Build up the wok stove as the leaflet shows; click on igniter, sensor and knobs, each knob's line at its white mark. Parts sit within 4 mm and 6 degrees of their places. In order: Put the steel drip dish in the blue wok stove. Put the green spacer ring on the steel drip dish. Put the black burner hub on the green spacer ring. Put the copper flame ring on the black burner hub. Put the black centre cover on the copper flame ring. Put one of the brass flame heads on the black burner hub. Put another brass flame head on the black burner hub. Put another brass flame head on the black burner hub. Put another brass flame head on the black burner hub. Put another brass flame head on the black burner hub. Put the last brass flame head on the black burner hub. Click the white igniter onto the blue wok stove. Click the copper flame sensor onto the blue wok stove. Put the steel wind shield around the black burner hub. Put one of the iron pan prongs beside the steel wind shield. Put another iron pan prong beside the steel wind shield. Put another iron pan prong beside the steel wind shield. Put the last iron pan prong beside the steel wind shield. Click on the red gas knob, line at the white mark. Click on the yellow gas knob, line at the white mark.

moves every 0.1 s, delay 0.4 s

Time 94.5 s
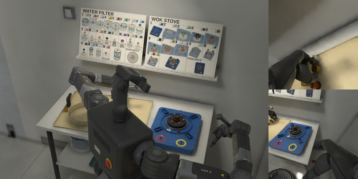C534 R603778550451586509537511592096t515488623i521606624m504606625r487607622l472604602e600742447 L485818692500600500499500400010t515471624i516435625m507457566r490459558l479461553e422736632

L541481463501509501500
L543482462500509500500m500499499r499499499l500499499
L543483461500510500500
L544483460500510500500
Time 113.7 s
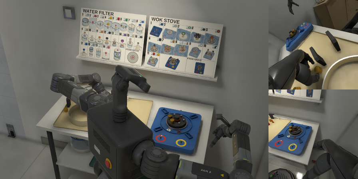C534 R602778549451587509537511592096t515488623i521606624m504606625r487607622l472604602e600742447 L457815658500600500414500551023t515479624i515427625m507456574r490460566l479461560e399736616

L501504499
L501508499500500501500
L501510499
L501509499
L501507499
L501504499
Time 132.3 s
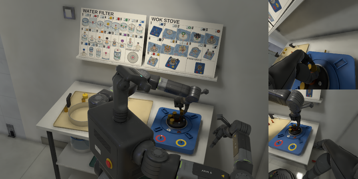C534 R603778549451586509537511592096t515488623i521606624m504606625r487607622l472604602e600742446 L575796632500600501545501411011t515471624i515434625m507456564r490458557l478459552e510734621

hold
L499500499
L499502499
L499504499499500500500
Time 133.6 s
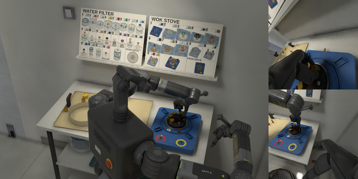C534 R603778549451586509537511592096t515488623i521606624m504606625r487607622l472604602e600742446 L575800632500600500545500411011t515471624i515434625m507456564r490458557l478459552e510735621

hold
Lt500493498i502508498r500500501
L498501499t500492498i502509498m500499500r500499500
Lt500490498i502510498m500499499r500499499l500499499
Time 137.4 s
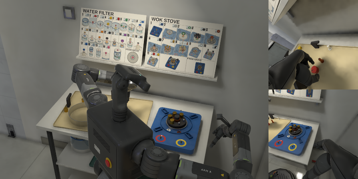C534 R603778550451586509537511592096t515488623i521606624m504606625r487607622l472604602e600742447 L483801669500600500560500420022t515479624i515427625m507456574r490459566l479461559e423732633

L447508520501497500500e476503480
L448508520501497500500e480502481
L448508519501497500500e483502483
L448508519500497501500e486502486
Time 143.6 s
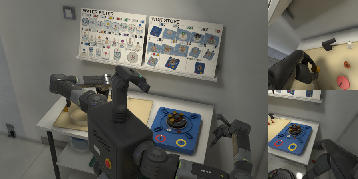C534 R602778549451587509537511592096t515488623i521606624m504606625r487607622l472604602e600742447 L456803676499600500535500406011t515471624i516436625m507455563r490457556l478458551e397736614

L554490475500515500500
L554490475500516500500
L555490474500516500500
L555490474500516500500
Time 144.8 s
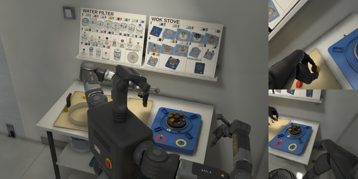C534 R603778549451586509537511592096t515488623i521606624m504606625r487607622l472604602e600742447 L521793647499600501472501404011t515471624i516436625m507455563r490457556l478458551e435731637

L553494474500515500500e549496498
L554493474500515499500e548497495
L551495476500515499500e544496493
L547499478500514499500
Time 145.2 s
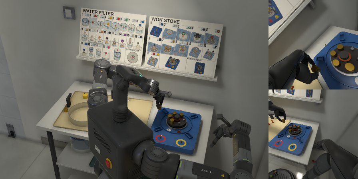C534 R603778550451586509537511592096t515488623i521606624m504606625r487607622l472604602e600742447 L543790637499600501451500413011t515471624i516436625m507455563r490457556l478458551e454728640

L539504482501512499500
L532509484500509499500
L522515489500506499500
L512518494500504500500
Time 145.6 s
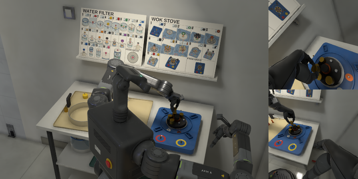C534 R603778549451586509537511592096t515488623i521606624m504606625r487607622l472604602e600742447 L564789627499600501434500424011t515471624i516436625m507455563r490457556l478458551e474727638

L503514498
hold
L499499500500500499500
hold
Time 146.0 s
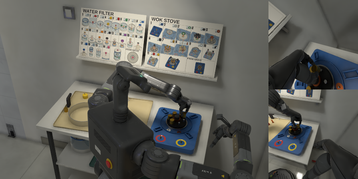C534 R603778549451586509537511592096t515488623i521606624m504606625r487607622l472604602e600742447 L576793621499600501426501433011t515471624i516436625m507455563r490457556l478458551e485729635

hold
hold
hold
L497499500
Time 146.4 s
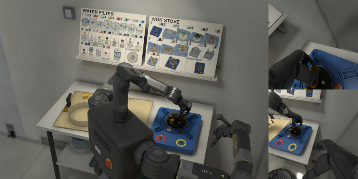C534 R603778549451586509537511592096t515488623i521606624m504606625r487607622l472604602e600742446 L577796621499600502425501434011t515471624i516436625m507455563r490457556l478458551e487731635

hold
hold
L499499500
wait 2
L499500500501500500500
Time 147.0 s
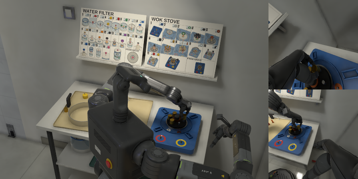C534 R603778549451586509537511592096t515488623i521606624m504606625r487607622l472604602e600742447 L576796621500600502425501433011t515471624i516436625m507455563r490457556l478458551e486731635

L500502499503500502500
L500504499504500503500
L500505499
L499505500e502499499
L498505499
L498505499
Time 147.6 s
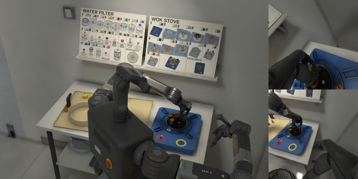C534 R603778549451586509537511592096t515488623i521606624m504606625r487607622l472604602e600742447 L576797621498600504425501434011t515471624i516436625m507455563r490457556l478458551e487731635

L499506499
L500505500
L499505500
L499505500
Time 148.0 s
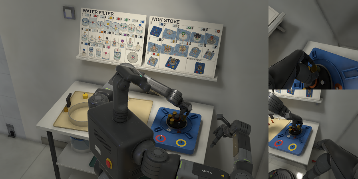C534 R603778549451586509537511592096t515488623i521606624m504606625r487607622l472604602e600742446 L576799621497600505425501433011t515471624i516436625m507455563r490457556l478458551e489731634

L499504500
hold
hold
L499501499t502489497i501511497
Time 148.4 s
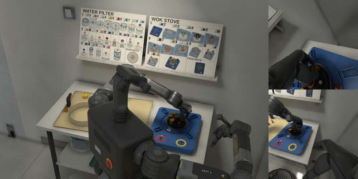C534 R603778549451586509537511592096t515488623i521606624m504606625r487607622l472604602e600742447 L576802621497600505425501433011t515471624i516436625m507455563r490457556l478458551e489733634

L499502499t501495499i500505499
Lt500501500i500499500
L498500500
L498498500t500502500i501498500
L498495500t500503500i500498500
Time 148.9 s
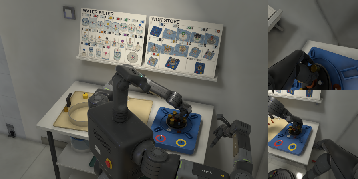C534 R603778549451586509537511592096t515488623i521606624m504606625r487607622l472604602e600742447 L577803621497600505425501433011t515471624i515436625m507455563r490457556l478458551e489733634

L498487500t500505500i500495500m500500501r500500501
L496480500t500505500i500494500m500501505r500503503l500500503
L488475502t500504500m500500506r500502506l500501504
L476476505501499501500m499500506r500501504l501503504e479484507
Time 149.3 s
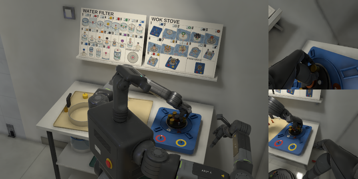C534 R603778549451586509537511592096t515488623i521606624m504606625r487607622l472604602e600742447 L576803621497600505425501433014t515473624i516434625m507455563r490457556l478458551e489733634

L462482510i499499500m499500506r500500503l501502504
L451489512501499501500r500500502l500500503
L444496514501498501500m500501503r500500502l500500503
L442498514r500500502
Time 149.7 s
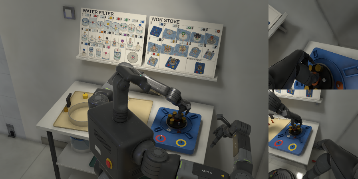C534 R603778549450586509537511592096t515488623i521606624m504606625r487607622l472604602e600742446 L574795622497600506425502433022t515478624i516428625m507456568r490460560l478459554e487731635

L441500515501498502500m500500501r500500502
L442500514r500500502
L442500514501499502500r500500502
L442500514501498502500
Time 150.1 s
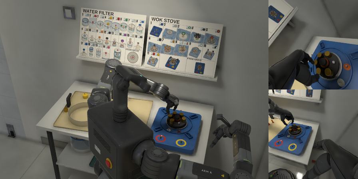C534 R603778549451586509537511592096t515488623i521606624m504606625r487607622l472604602e600742446 L554792627496600507427502432022t515479624i515427625m506457573r490460563l478461558e470727639

L442501514
L442501514501498502500
L442501513
L442501513501499502500
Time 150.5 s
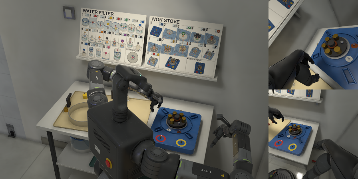C534 R603778549451586509537511592096t515488623i521606624m504606625r487607622l472604602e600742447 L534792632494599508428502431022t515479624i515427625m506457574r490460565l479461559e446729639

L442501514501498502500e439512458
L443501514e444515454
L443502514501498501500
L443502513
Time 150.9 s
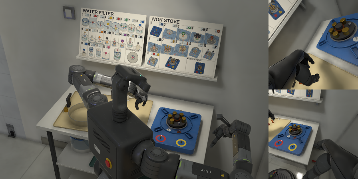C534 R603778549451586509537511592096t515488623i521606624m504606625r487607622l472604602e600742447 L511793638492599509430501429022t515479624i515427625m506457574r490460566l479461559e420732631

L442503513501498502500
L443503514501498502500e469504449
L444503515501498502500
L443503515501499502500
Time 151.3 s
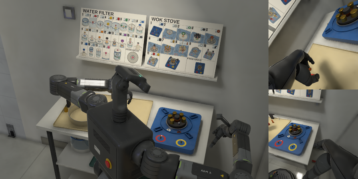C534 R602778549451586509537511592096t515488623i521606624m504606625r487607622l472604602e600743447 L485794645490599511431501427022t515479624i515427625m506457574r490460566l479461559e397738614

L444503514502499502500
L443504514502498502500e488492463
L444504514e491492468
L443504514501498501500e494492473
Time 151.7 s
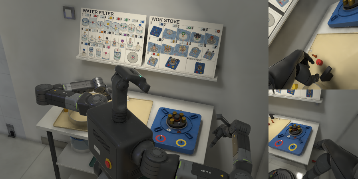C534 R602778549451586509537511592096t515488623i521606624m504606625r487607622l472604602e600742447 L462795651488599512433501426022t515479624i515427625m506457574r490460566l479461559e383739593

L444504514501498501500e496491479
L444505514501498502500e497495483
L444505514501499502500e498499487
L444505514501499502500e499504491
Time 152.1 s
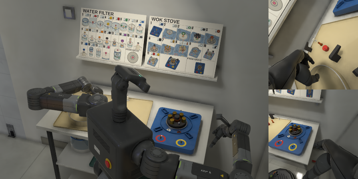C534 R602778549451587509537511592096t515488623i521606624m504606625r487607622l472604602e600742447 L438797656486598513434501425022t515479624i515427625m506457574r490460566l479461559e378735578

L443505515501499502500e499509492
L444505515501498502500
L448507514
L455510511501499502500
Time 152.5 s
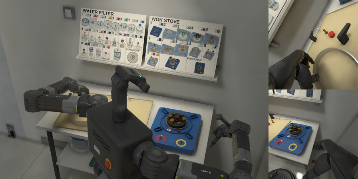C534 R602778549451587509537511592096t515488623i521606624m504606625r487607622l472604602e600742447 L415799662484598514436500423022t515479624i515427625m506457574r490460566l479461559e376733570

L471519508
L486528504
L497529502
L500524500
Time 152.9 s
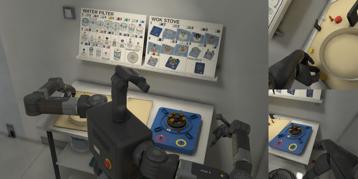C534 R602778549451587509537511592096t515488623i521606624m504606625r487607622l472604602e600742447 L396801667482597514438500422022t515479624i515427625m506457574r490460566l479461559e376737569

L501513500
L502504499
hold
hold
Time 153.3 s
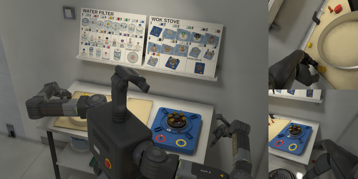C534 R602778549451587509537511592096t515488623i521606624m504606625r487607622l472604602e600742447 L387813670481597515438500422022t515479624i515427625m506457574r490460566l479461559e377744571

L501499500
L501501500
L501504500500499500500
L501507499
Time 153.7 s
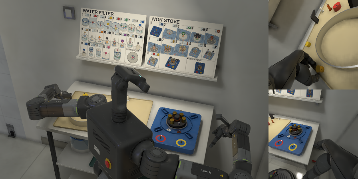C534 R602778549451587509537511592096t515488623i521606624m504606625r487607622l472604602e600742447 L387815669481597515438500422022t515479624i515427625m506457574r490460566l479461559e377746571

L502509500
L502509500
L501507500
L501504499
L501502499
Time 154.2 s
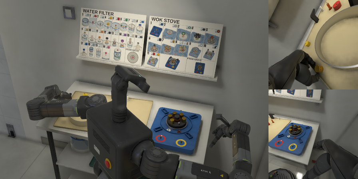C534 R602778549451587509537511592096t515488623i521606624m504606625r487607622l472604602e600742447 L387817669481597515439500421022t515479624i515427625m506457574r490460566l479461559e378747571

hold
hold
hold
hold
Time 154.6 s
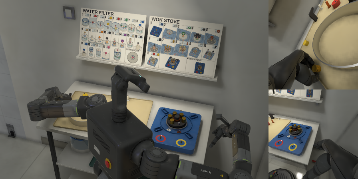C534 R602778549451587509537511592096t515488623i521606624m504606625r487607622l472604602e600742447 L387820669481597515439500421022t515479624i515427625m506457574r490460566l479461559e378749572

hold
L503498500
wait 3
Lt500498500i500503500
Lt500493500i500509500
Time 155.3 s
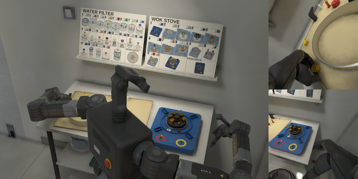C534 R602778549451587509537511592096t515488623i521606624m504606625r487607622l472604602e600742447 L387821669481597515439500421022t515479624i515427625m506457574r490460566l479461559e378749572

Lt500489500i500512500
Lt500498500i500504499
Lt501497499i501505498m500500499r500500499
Lt501492498i502509497m500500497r500500497l500500498
Lt501486497i502512497l501500497
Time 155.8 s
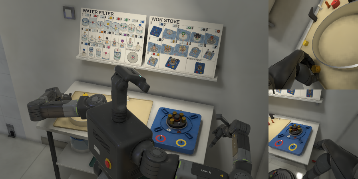C534 R602778549451587509537511592096t515488623i521606624m504606625r487607622l472604602e600742447 L388820669481597515439500421019t515476624i515430626m506457574r490460566l479461559e378749572

Lt501487497m500500497r500500497
Lt501487497i501512497m500500497r500500497l501499498
Li501513496m500500497r500500497l501500498
Lt501487496m500500497r500500497l500500498
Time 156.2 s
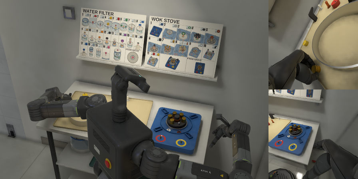C534 R602778549451587509537511592096t515488623i521606624m504606625r487607622l472604602e600742447 L388820669481597515439500421012t515473624i516436625m506456573r490460565l478461559e378749572

Lm500500497r500500497l500500498
L502494500
L502486500m500500497r500499498l500499498
L502475499
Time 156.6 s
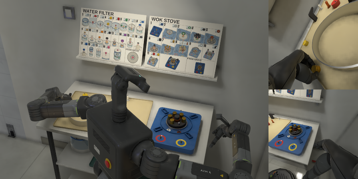C534 R602778549451587509537511592096t515488623i521606624m504606625r487607622l472604602e600742447 L388820669481597515439500421011t515471624i515436625m506456569r490460561l479460555e378749572

L502466499
L511464496500501500500m500499498r499499499l500499499
L526469492500503500500
L541476488500505500500
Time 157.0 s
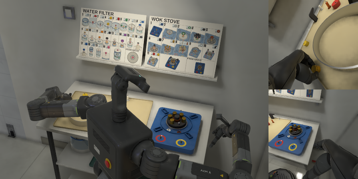C534 R602778549451587509537511592096t515488623i521606624m504606625r487607622l472604602e600742447 L388819670481597515439500421011t515471624i515436625m506456566r491460558l479460553e378748571

L551483485500507500500r500499499e498484494
L555488483500507500500e499487497
L556490483500507500500e500488502
L555490483499507500500e501490506
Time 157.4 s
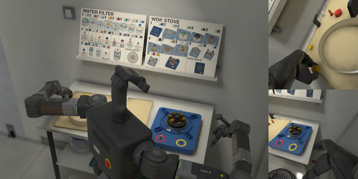C534 R602778549451587509537511592096t515488623i521606624m504606625r487607622l472604602e600742447 L392806668481597515437500422011t515471624i515436625m506455563r490459557l478459551e376740569

L556490483499507500500e501493509
L556490483500507500500e501497510
L557490484500507500500e502501515
L556491484500507500500
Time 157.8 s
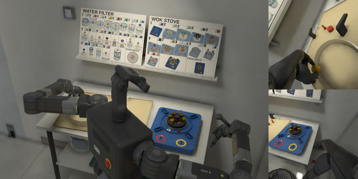C534 R602778549451587509537511592096t515488623i521606624m504606625r487607622l472604602e600742447 L413801662482597517430500428011t515471624i515436625m506455563r490458556l478458551e376734568

L556491483500507500500
L556491483500507500500e507507528
L556492483500507500500e510510533
L557493483500507499500
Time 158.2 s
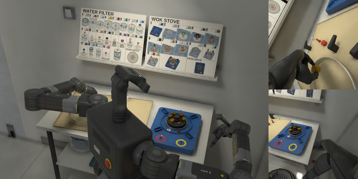C534 R602778549451587509537511592096t515488623i521606624m504606625r487607622l472604602e600742447 L435797655484597519424500435011t515471624i515436625m506455563r490458556l478458551e376732572

L556495483499507500500
L556495483499507500500
L556496483500507500500
L556496483500507500500
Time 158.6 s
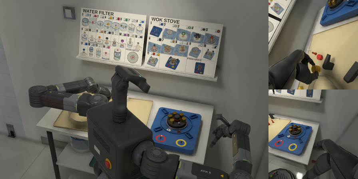C534 R602778549451587509537511592096t515488623i521606624m504606625r487607622l472604602e600743447 L454794649485597520419500442011t515471624i515436625m506455563r490458556l478458551e379735583

L557496482500507500500
L557496482500507500500
L556496482501507500500
L556497483500507500500
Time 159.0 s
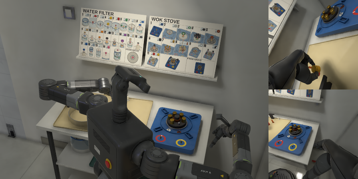C534 R602778549451587509537511592096t515488623i521606624m504606625r487607622l472604602e600743447 L479792641488597521413499451011t515471624i515436625m506455563r490458556l478458551e388735602

L555497483500507499500
L555497482500508499500e562491532
L555497482500507500500
L556496483501507500500
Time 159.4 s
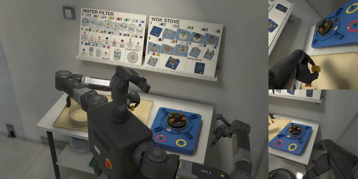C534 R602778549451587509537511592096t515488623i521606624m504606625r487607622l472604602e600743447 L499791635489597522409499458011t515471624i515436625m506455563r490458556l478458551e406734623

L555498482500507500500
L554498482500507499500
L554498482500507499500
L552498483500507500500e557495500
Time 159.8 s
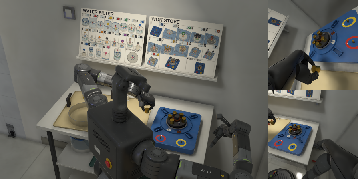C534 R603778549451587509537511592096t515488623i521606624m504606625r487607622l472604602e600742447 L521791628491597523405499468011t515471624i515436625m506455563r490458556l478458551e431731636

L549498484500507500500e551495497
L543500485500506499500e543497495
L536504487500505499500
L527509491
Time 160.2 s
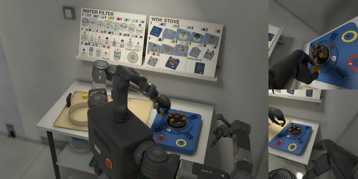C534 R603778549451586509537511592096t515488623i521606624m504606625r487607622l472604602e600742447 L546790621494597524402499478011t515471624i515436625m506455563r490458556l478458551e456730640

L517515495501502499500
L507515497
L501508499
hold
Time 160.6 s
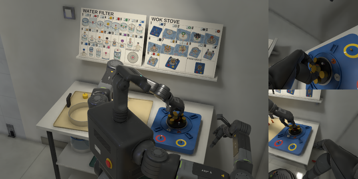C534 R603778549451586509537511592096t515488623i521606624m504606625r487607622l472604602e600742447 L564791615495597524401498486011t515471624i515436625m506455563r490458556l478458551e474728638

hold
hold
hold
hold
